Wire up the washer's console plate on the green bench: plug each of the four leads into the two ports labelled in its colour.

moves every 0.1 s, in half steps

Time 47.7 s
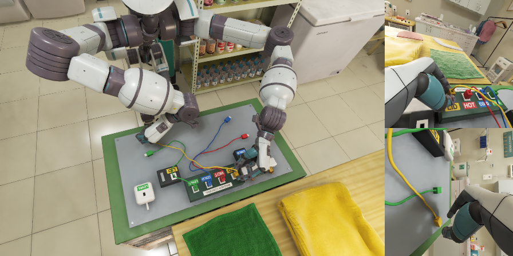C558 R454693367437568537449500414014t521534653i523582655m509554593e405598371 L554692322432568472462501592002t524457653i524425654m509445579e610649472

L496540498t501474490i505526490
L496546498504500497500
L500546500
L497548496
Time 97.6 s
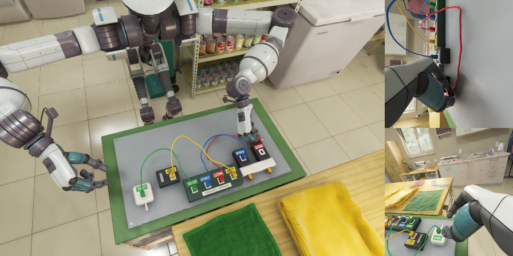C558 R436655305566574514526494404013t522534654i523582655m509554593e310638400 L582701367570568478531499595002t521459653i524427655m509446583e616639496

L499498502496498503500
L500490504489490508500
L502480505481482515500
R500500500 L502472505473476523500
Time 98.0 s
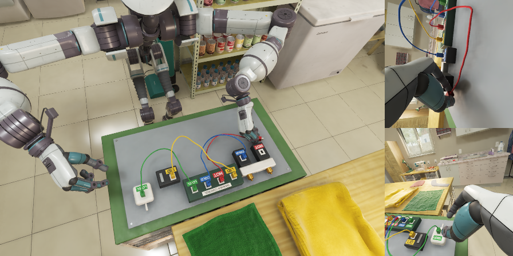C558 R436655305566574514526494404013t522534654i523582655m509554593e310638400 L582698368566571477522511597002t521458653i524427655m509445582e617640498

L502468505468472529500
L504464502467470531500t502494499i500505499m500500499
L504462500468470529500t502493498i500506498m500500498e502506510
L504462497466470528500t503492498i501507498e500502504
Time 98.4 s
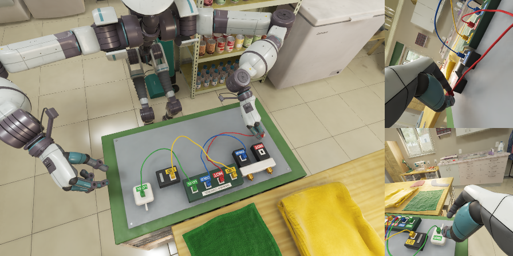C558 R436655305566574514526494404013t522534654i523582655m509554593e310639400 L582692368556578473498533594002t521458653i524427655m509445581e617644502

L501462494466470528500t502491497i501509497m500499498
L503464490467470531500t502490497i501510497
L503466488467470531500
L505466485467470531500i502510497m500500499
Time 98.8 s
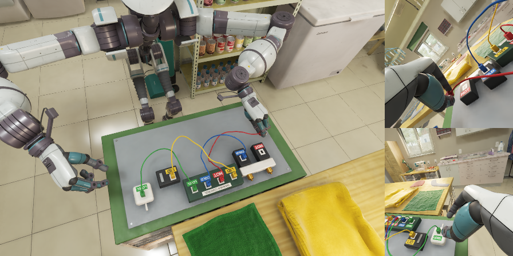C558 R436655305566574514526494404013t522534654i523582655m509554593e310638400 L582683366543582463465553577002t521457653i524427655m509444580e617646501

L504468482467470531500e496502476
L506470478470470530500t503490497
L505472476470470530500
L503480470469470532500
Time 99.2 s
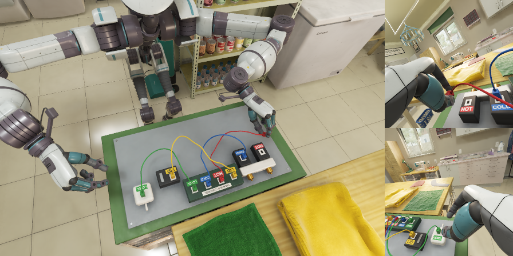C558 R436655305566574513526494404013t522534654i523582655m509554593e310638400 L583677361533581452437557553002t521457652i525427655m509444579e617647495

L505486467467470531500
L505494467469470532500e487514449
L504504469469468532500e490518453
L502520474469468532500e489526454
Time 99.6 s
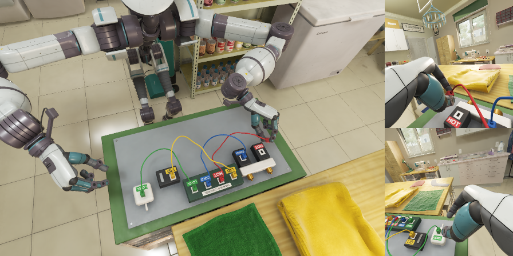C558 R436655305566574513526494404013t522534654i523582655m509554593e310639400 L583676354527577442418550527002t521457652i525427655m509444579e615650486

L502530479469470532500e487532458
L502534487470470530500e491536469
L503534495470470530500e491538473
L501530498471468532500e492538476
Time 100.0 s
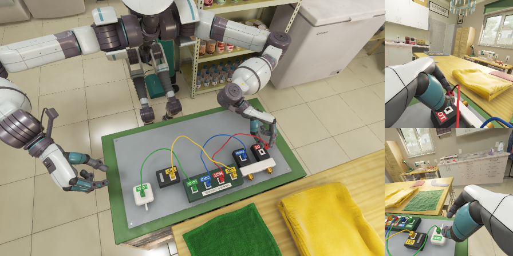C558 R436655305566574514526494404013t522534654i523582655m509554593e310638400 L584683351524567430404529494002t521457652i525427655m509444579e613658479

L498526499471468532500e489536472
L500520500471468532500e488534474
L500516500473472527500e490530480
L500512500486484515500
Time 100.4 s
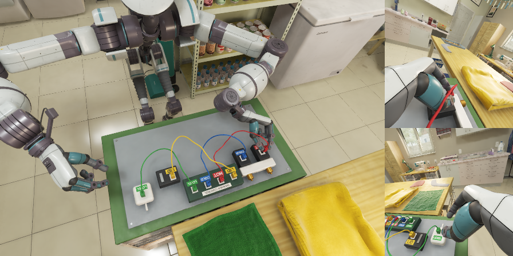C558 R436655305566574513526494404013t522534654i523582655m509554593e310639400 L584687350526557422404504471001t521457652i525427655m509444579e610665474

L500510500t501491498i501511497
L500504500t501494499i501507498
L498502499500500500500t500496499i500505498
Li500505498m500500501
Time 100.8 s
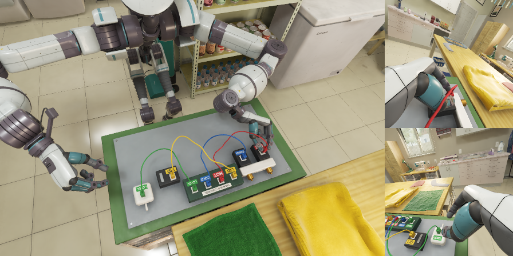C558 R436655305566574514526494404013t522534654i523582655m509554593e310639400 L584688350527557422405503470002t520458653i524427655m509444579e610666473

L500500500t501495499m500501502
hold
hold
hold
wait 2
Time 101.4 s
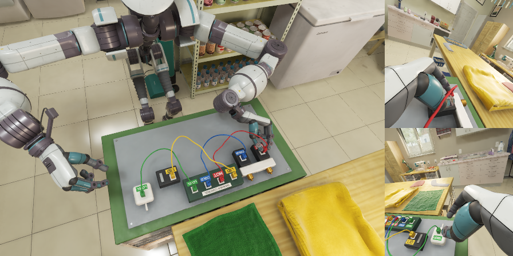C558 R436655305566574514526494404013t522534654i523582655m509554593e310639400 L584688350527557422405503470002t520458653i524427655m509445581e610666473

hold
hold
L499500502498500508500
L499502502497498514500
L502504501497498510500
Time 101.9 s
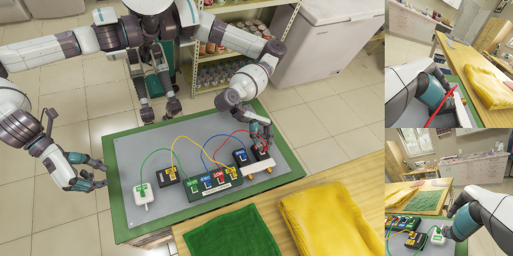C558 R436655305566574514526494404013t522534654i523582655m509554593e310639400 L583688350524558422405497469002t520458653i524427655m509445581e610667474

L502506501
L500506500
L500506500
L500506500
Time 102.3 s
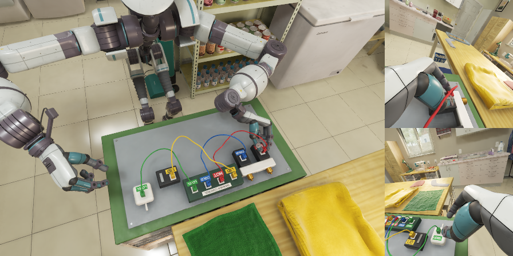C558 R436655305566574514526494404013t522534654i523582655m509554593e310639400 L584689350524557422405497469002t520458653i524427655m509445581e610668474

L500508500
Li501506499m500500501
Lt501493498i501507498m500499500
Lt501492498i501508498m500499499
